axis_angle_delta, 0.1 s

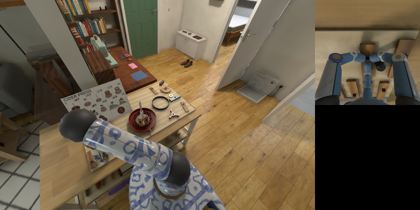R 439 261 21, 0 1 -100, 50 87 0, 10, tips 0 -14 132, 13 7 133, -10 5 132. Base. Camera 5 108 853, 55 -36 -75, -55 -83 0

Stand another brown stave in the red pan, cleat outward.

position: 0.0 0.0 -0.1; gripper: 0.0; thumb: 0.0 0.7 -0.4; index: -1.0 -0.5 -0.6; middle: 0.7 -0.4 -0.6
base: 0.0 0.0 0.0
